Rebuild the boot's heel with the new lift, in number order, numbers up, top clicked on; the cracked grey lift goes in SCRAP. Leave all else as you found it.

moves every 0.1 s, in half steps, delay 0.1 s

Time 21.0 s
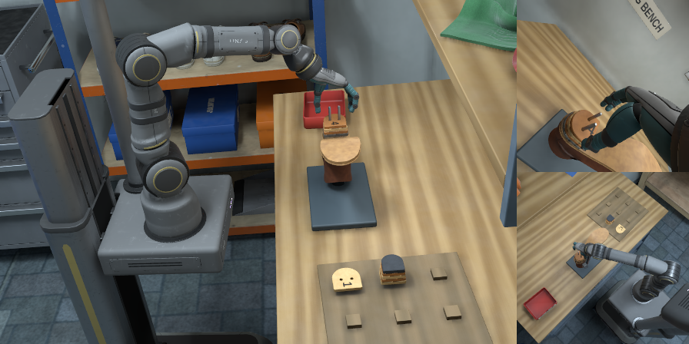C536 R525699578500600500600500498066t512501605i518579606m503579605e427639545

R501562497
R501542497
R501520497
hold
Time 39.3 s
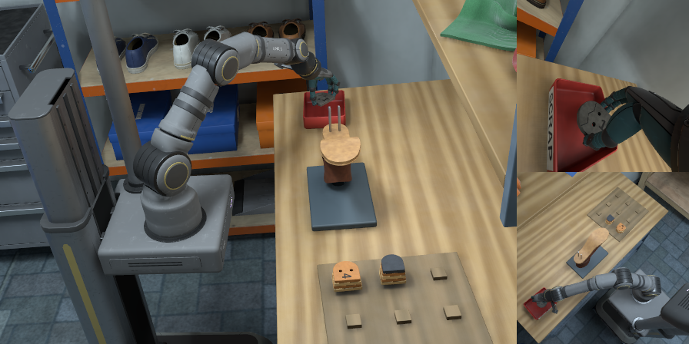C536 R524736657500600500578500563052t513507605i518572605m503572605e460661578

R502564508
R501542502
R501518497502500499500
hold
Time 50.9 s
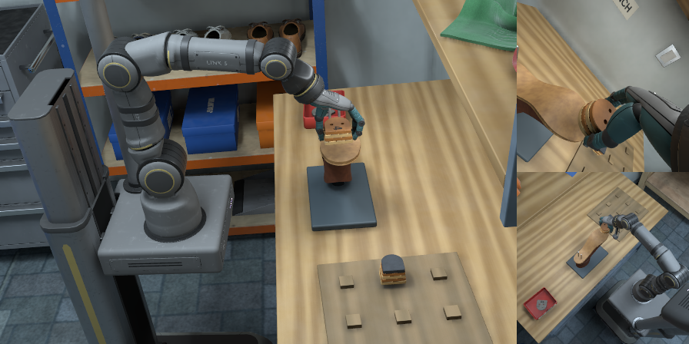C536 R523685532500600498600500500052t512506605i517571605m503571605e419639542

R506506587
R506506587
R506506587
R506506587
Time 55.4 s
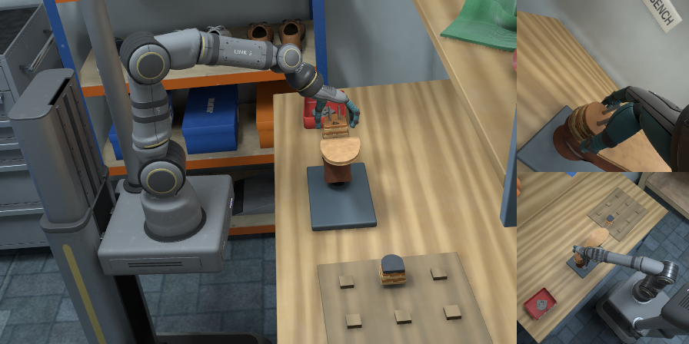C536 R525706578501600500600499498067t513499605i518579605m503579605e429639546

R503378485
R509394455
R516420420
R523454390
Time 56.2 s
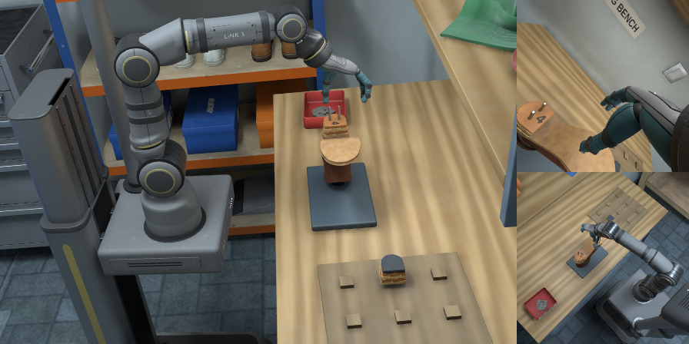C536 R530679554500600501600500498068t513499605i518580605m503580605e426639544

R527502367
R527504367
R525508368498500501500
R526522375
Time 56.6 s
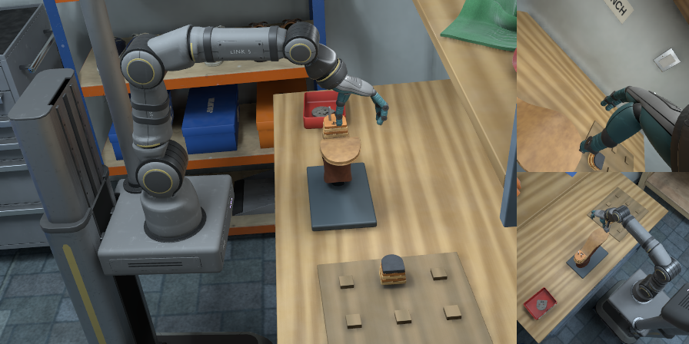C536 R535679531501600501600500498068t513499605i518580605m503580605e432639542

R524540380
R522566393
R520588407
R516604422
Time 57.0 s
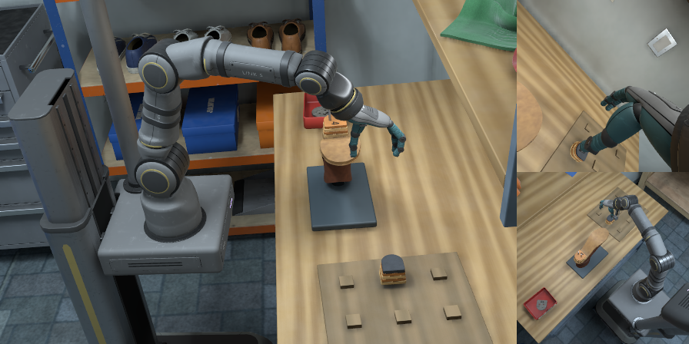C536 R539686509500600500600500498068t513499605i518580605m503580605e441641538

R514612435
R512616440
R511616443
R512612444
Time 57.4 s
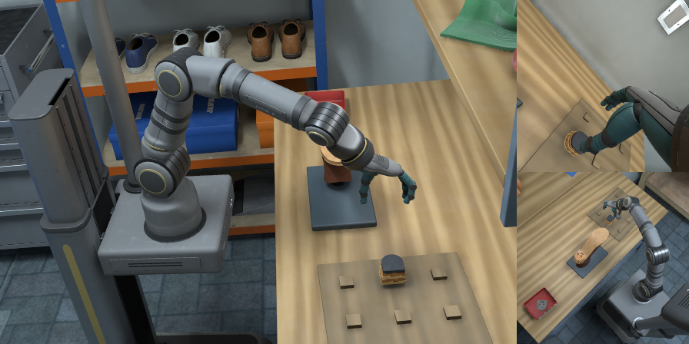C536 R541705496500600500600500498068t513499605i518580605m503580605e449644533

R509602448
R507582465
R503558480
R502530495
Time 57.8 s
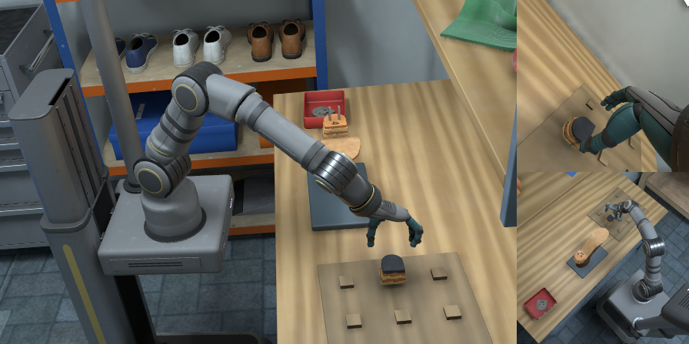C536 R543724487500600500600500498068t513499605i518580605m503580605e457650526

hold
hold
hold
hold
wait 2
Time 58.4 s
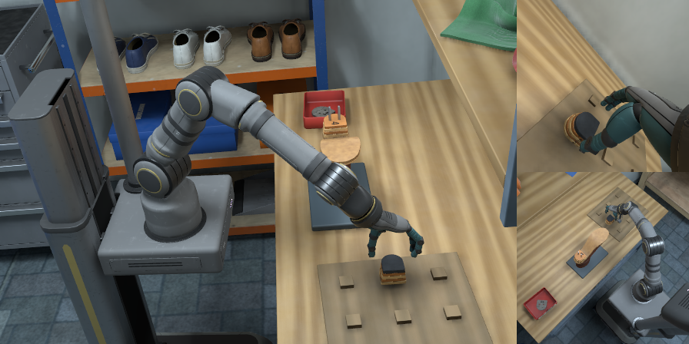C536 R543728486500600500600500498068t513499605i518580605m503580605e458651525

R500516500e508504503
R502536499500502500500t500505500i500497500m500498500
R502564499t500501500i500498500
R502576499t500503500i500498500
R500570500t500511500i500493500m500495500
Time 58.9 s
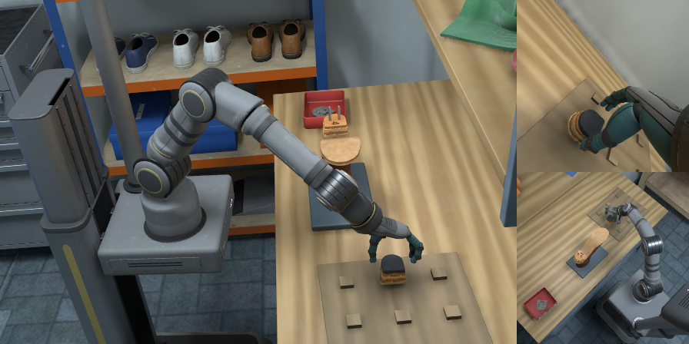C536 R544734486500600500600500497064t513501605i518578605m503579605e460652525

R500552500t500503500i500498500m500499500
R500528500t500498500i500501500
hold
hold
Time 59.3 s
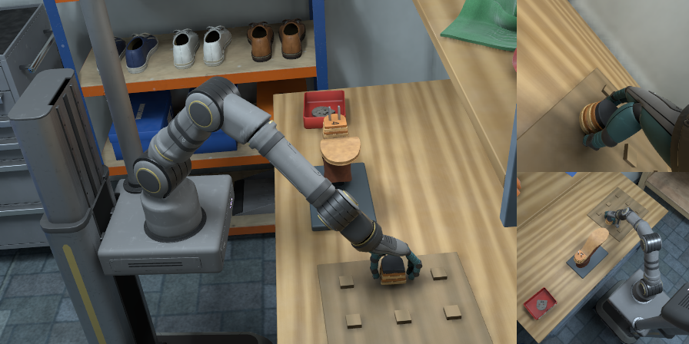C536 R544744486500600500600500497058t513505605i518575606m504576605e463655521

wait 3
Rt500501500i500498500m500497500
Rt500503500i500496500m500495500
Ri500496500m500495500
Rt500503500i500496500m500495500
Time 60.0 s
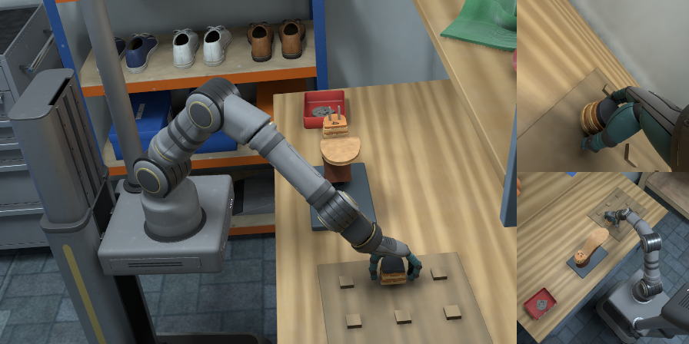C536 R544744486500600500600500497059t513503605i518575605m504575605e463655521

Rt500503500i500496500m500495500
Ri500496500m500495500
Rt500503500i500496500m500495500
Rt500503500i500495500m500495500
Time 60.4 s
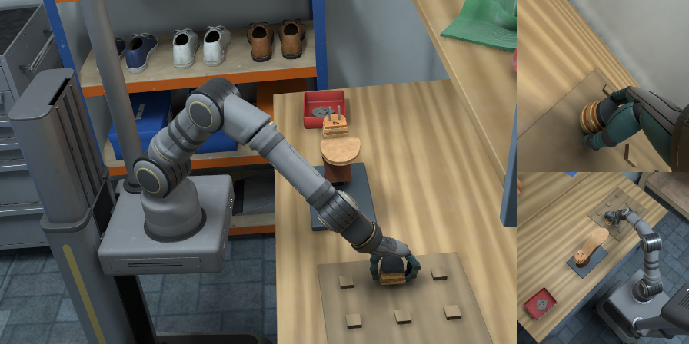C536 R544744486500600500600500497050t513506605i518570605m504569605e463655521

Rt500498500i500495500m500501500
Rt500499500i500500499m500499500
Rt500508499i500497499m500498499
Rt501517499i500493499m500495499
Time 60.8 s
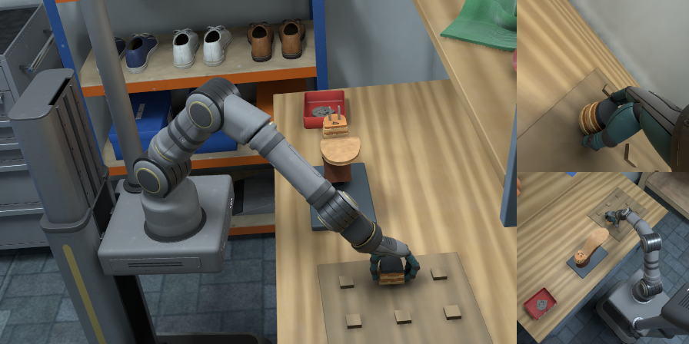C536 R544744486500600500600500497049t513505605i518567605m504567605e463655521

R500496500t501521498i500489499m500493499
R500484500t501519498i500488499
R500470500t501519497i499486498m500491498
R500462500
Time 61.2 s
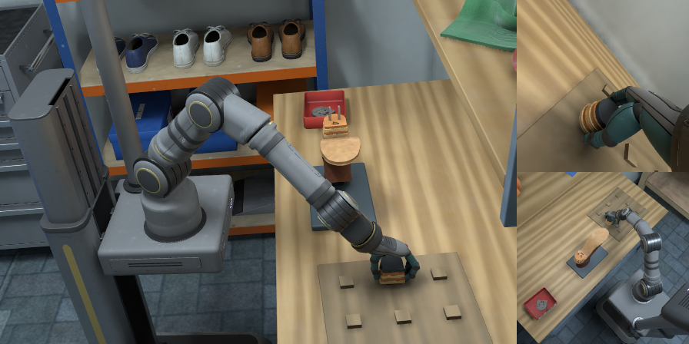C536 R544744486500600500600500497045t513509605i518567605m503567605e463655521

R500464500
R500474500
hold
hold
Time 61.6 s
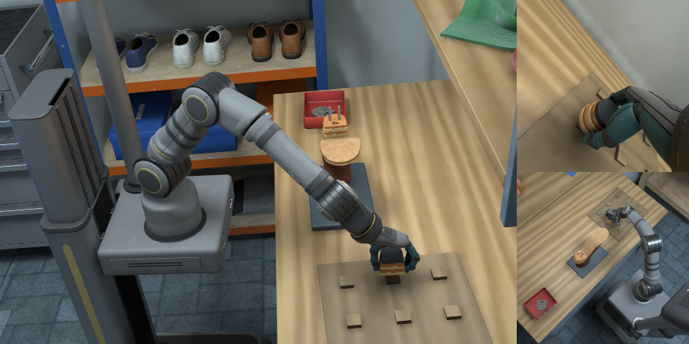C536 R543738486500600500600500497045t513508605i517566605m503566605e461653523

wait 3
R500500500
hold
Rt500520497i500488498
hold
hold
R497484508504500500500
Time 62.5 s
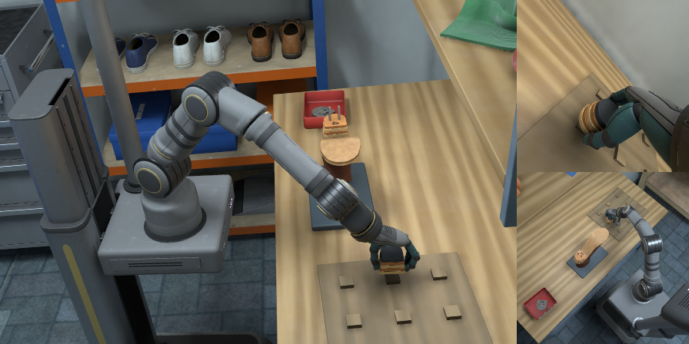C536 R543737486500600500600500497045t513508605i517566605m503566605e461653524

R497466515506500499500
R494444523
R494430528
R494422532
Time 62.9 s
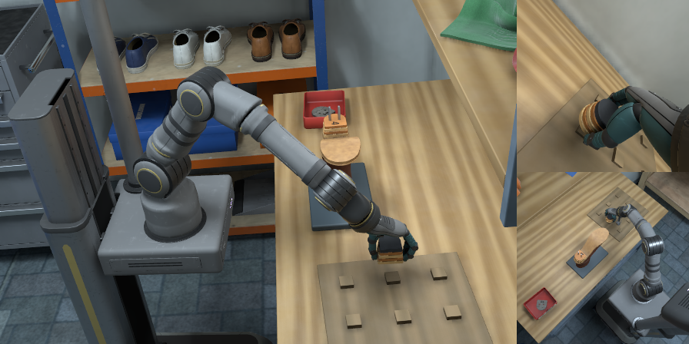C536 R543731489501600503600499497045t513508605i517566605m503566605e459651525

R493420535
R493420535
R493420535
R493420535
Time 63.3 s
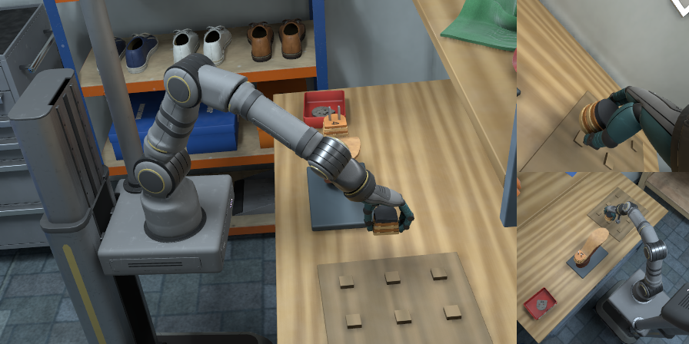C536 R542717495501600503600499497045t513508605i517566605m503566605e453646531

R493420535
R493420535
R493420535
R494422537
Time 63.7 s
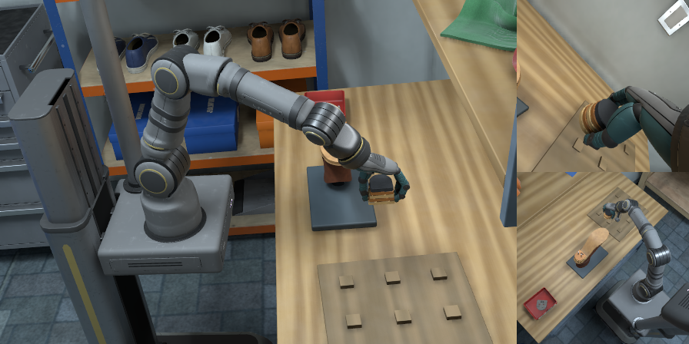C536 R540702502501600503600499497045t513508605i517566605m503566605e447643535

R493424539
R491434549
R489450562
R486472574
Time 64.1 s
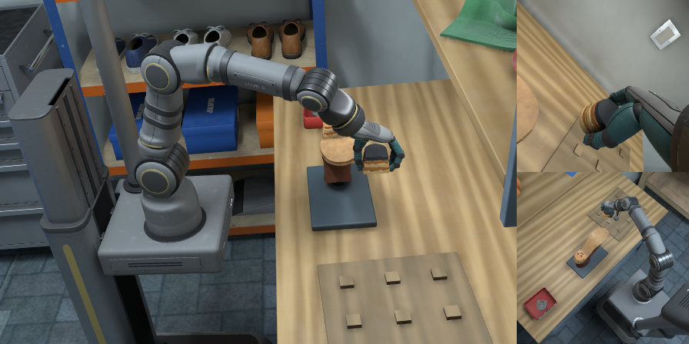C536 R539689510501600503600499497045t513508605i517566605m503566605e441641538

R484488582
R483498585
R483500585
R484500584
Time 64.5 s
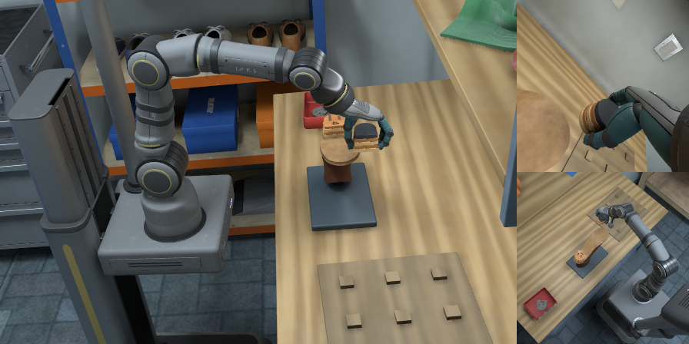C536 R536687525501600503600499497045t513508605i517566605m503566605e434640541

R484500584
R484502584
R484502584
R484502584
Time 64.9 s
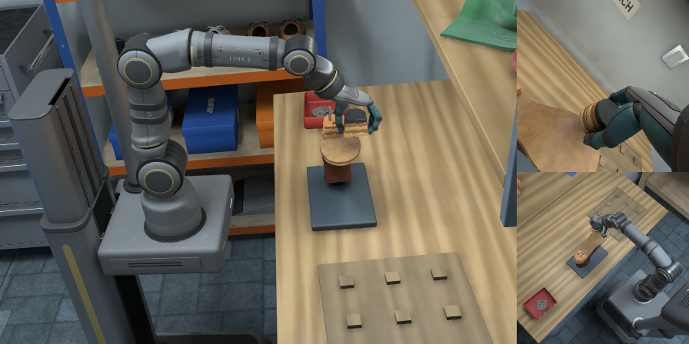C536 R533687540501600503600499497045t513508605i517566605m503566605e429639543

R484500584503498501500
R484500584
R484502584
R484502584500500500500
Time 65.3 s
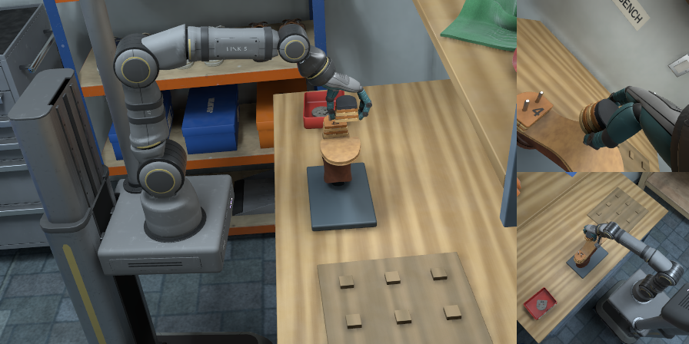C536 R530688556500600503600500498045t513508605i517566605m503566605e426639544

R484502584
R484504584
R485508577
R490520555
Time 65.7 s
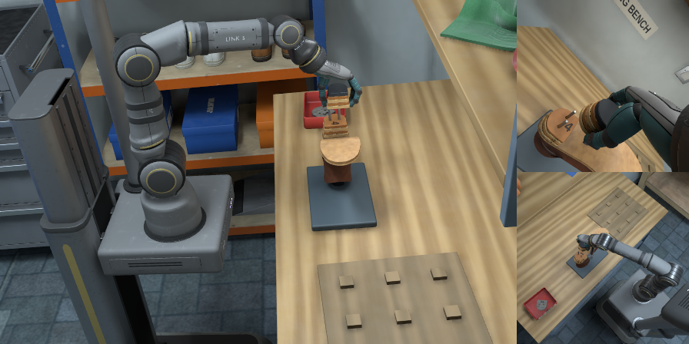C536 R527688571501600503600499498045t513508605i517566605m503566605e425639545

R495528530
R497524508
R500512500
hold
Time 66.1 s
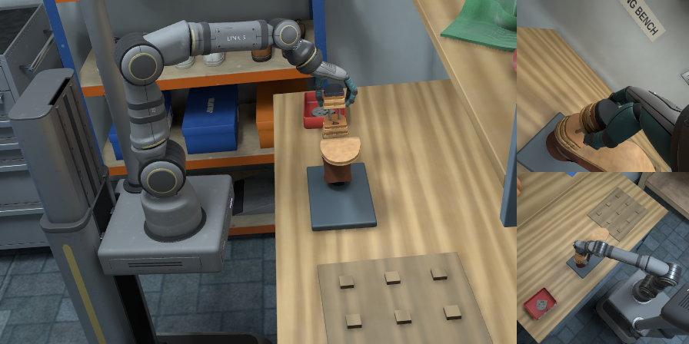C536 R526693577501600503600500498045t513508605i517566605m503566605e426639546

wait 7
R501498497
hold
hold
R502504499
R502510499501500497500
R502514499
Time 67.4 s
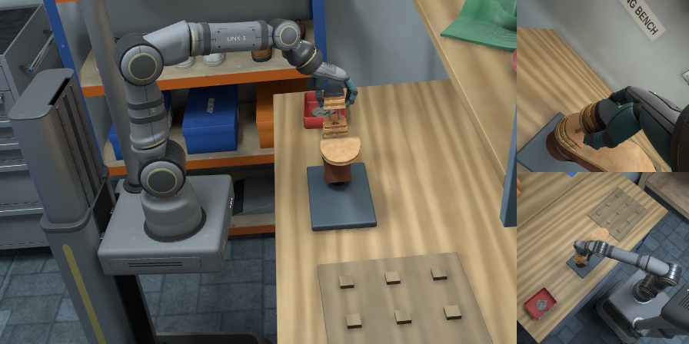C536 R526693577501600503600499498045t513508605i517566605m503566605e426639546

R501516497
R501522497
R501532497
R501536497
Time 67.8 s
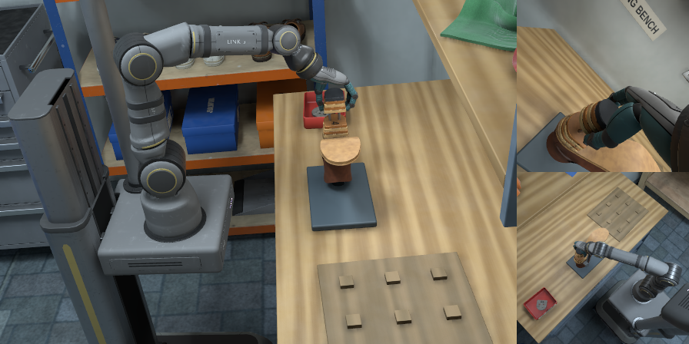C536 R526696577502600504600498498045t513508605i517566605m503566605e426639546

R501536497
R501530497
R501522497
R502512499
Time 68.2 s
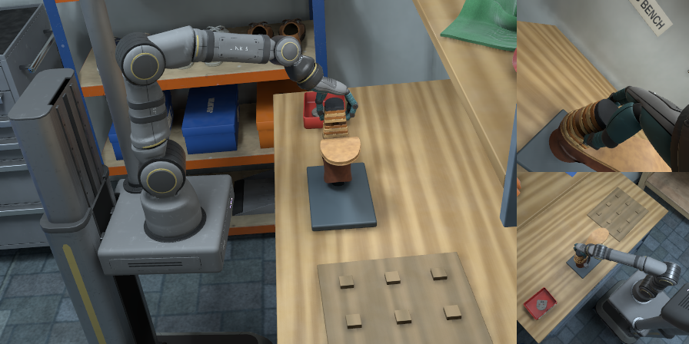C536 R526702577502600503600498498045t513508604i517566605m503566605e427639546

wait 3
R501500497t500510499i500494499m500496499
R501502497t501500500i500499500m500499500
Rt500499500i500501500m500501500
Rt500499500i500502500m500502500
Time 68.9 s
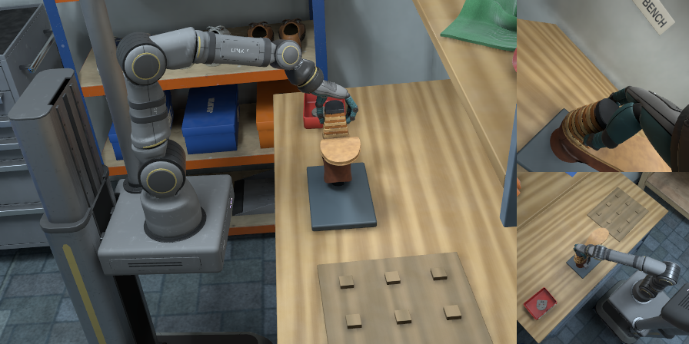C536 R526704577502600503600498498046t513507604i518566605m503566605e427639546

Rt500499500i500502500m500503500
R502498499t500498500i500503500m500503500
R502486499t500495500i500507500m500507500
R500470500t500496500
R500448500t500499500
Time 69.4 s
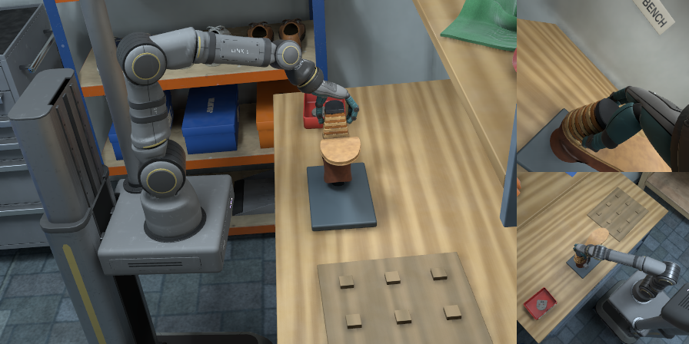C536 R526704577502600503600498498054t513504604i518571605m503571605e427639546

R500434500498500501500t500501500
R498440505496500502500
R496456511493500504500
R496478511t500501500
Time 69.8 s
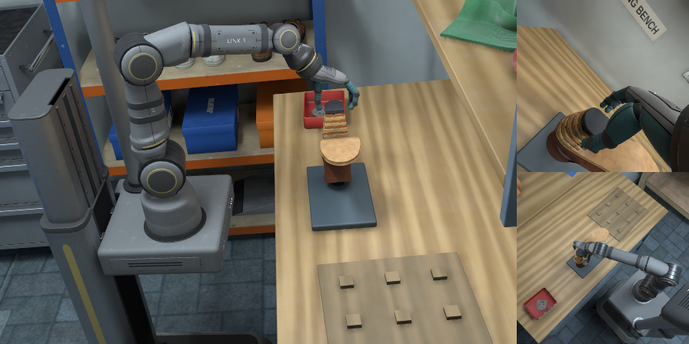C536 R526693577501600503600499498060t513502604i518575605m503575605e426639546

R500490504
hold
hold
hold
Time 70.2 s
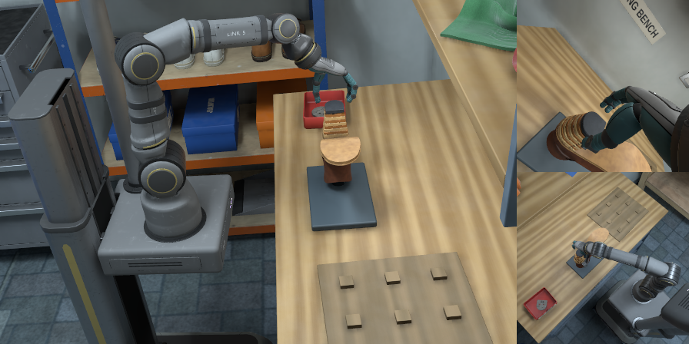C536 R525691579500600500600500498059t513503604i518575605m503575605e426639546

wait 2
Rt500506500i500494500m500494500
Rt500512500i500488500m500489500
Rt500512500i500488500m500488500
Rt500511500i500488500m500488500
Rt500510500i500489500m500489500
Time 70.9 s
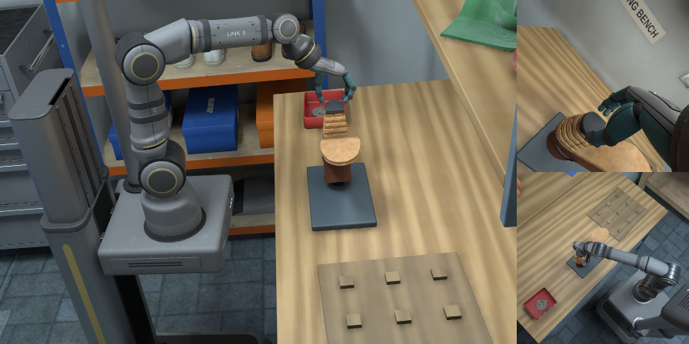C536 R525691579500600500600500498037t513514605i518563605m503564605e427639546

Rt500510500i500495500m500495500
Rt500503500i500496500m500495500
Rt500504500
Rt500510497i500492498m500496499
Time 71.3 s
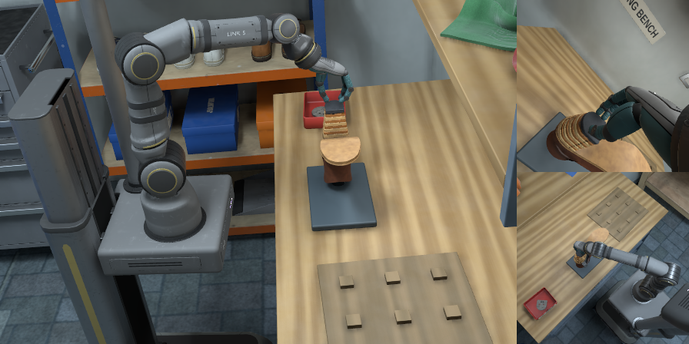C536 R525691579500600500600500498020t513522605i518555605m503555605e427639546

Rt499501500i500499500m500499500
R499502498t499500500
R499508498
R502512499
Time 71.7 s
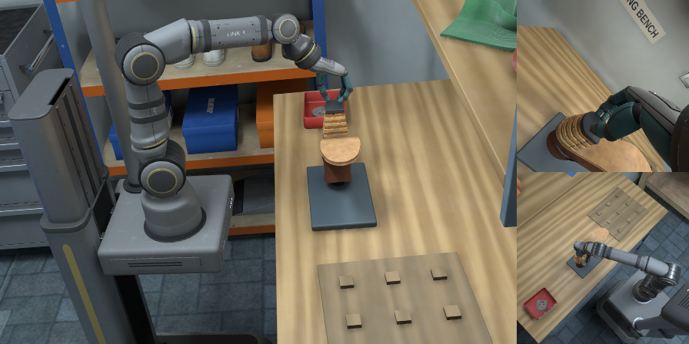C536 R525691579500600500600500498015t513526604i518553605m503553605e426639546

R502514499
R502514499t500499500
R499516498
R501520497m500501500
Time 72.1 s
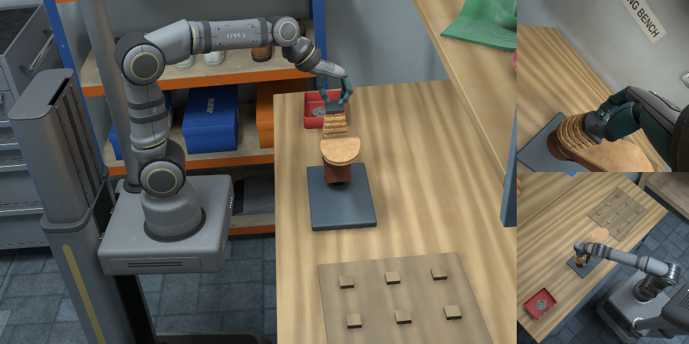C536 R525692579501600500600499498016t512525604i518554605m503554605e427639546

R501526497
R501528497t500499501
R501532497
R501536497
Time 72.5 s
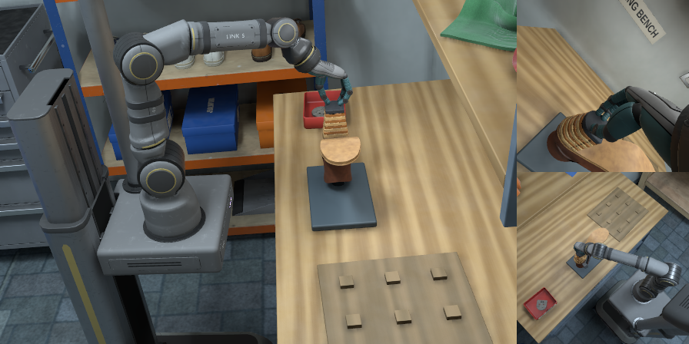C536 R525693579502600501600498498016t512526604i518554605m503554605e426639546

hold
Rt501498501m501500500
Rt501497501
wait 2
R502524499t501489502i500507501m500508501
R502510499t501481501i500515500m500515500
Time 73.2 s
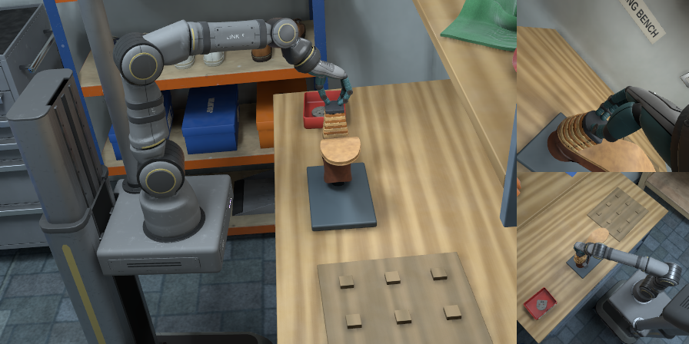C536 R525693579501600501600499498016t513526604i518554605m504554605e427639546

R502492499t501473500i500523499m500523499
R499468498t501465498i500530498m499527498
R486438498t500480498i500514499m499513499
R472422498t499498500i500502501m500501501
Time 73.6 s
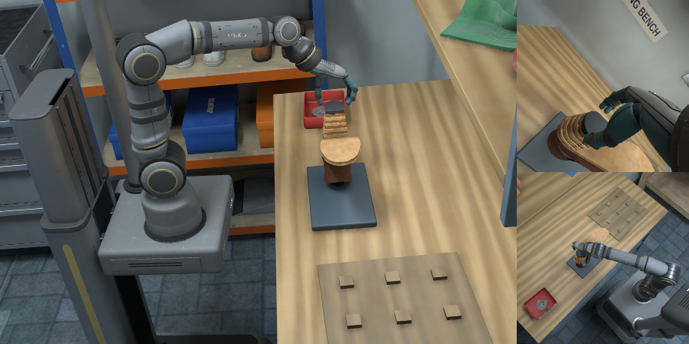C536 R525691579500600500600500498061t514502605i518576605m504576604e427639546

R459424498t499507501i500495501
R454434499m500496501
R462450499
R472468498
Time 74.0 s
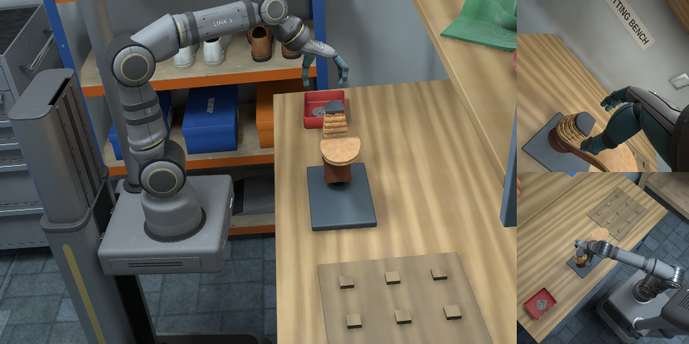C536 R519678579500600500600500498064t513501604i518577605m504577605e421639545

R488484499
R496494497
hold
R501500497
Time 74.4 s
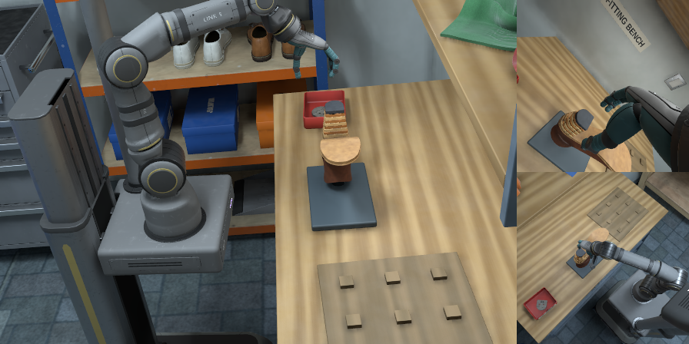C536 R515673579500600500600500498062t513502604i518577605m503577605e418639545

hold
hold
R502500499
hold
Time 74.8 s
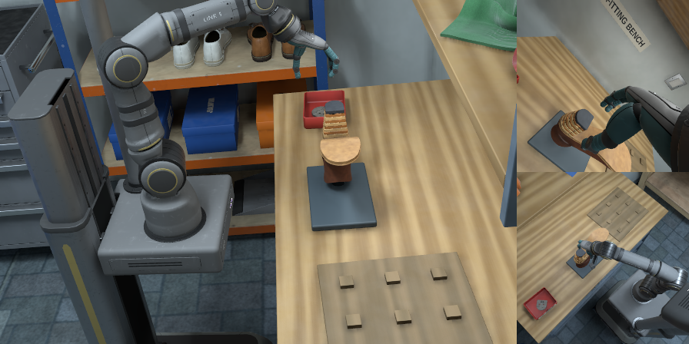C536 R515673579500600500600500498062t513502604i518577605m503577605e418639545

hold
hold
hold
hold
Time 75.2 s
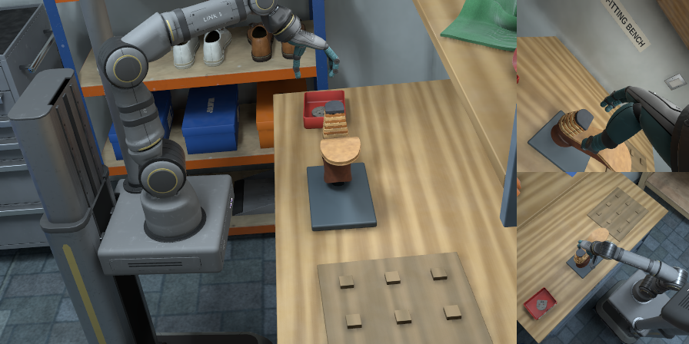C536 R515673579500600500600500498062t513502604i518577605m503577605e418639545

done
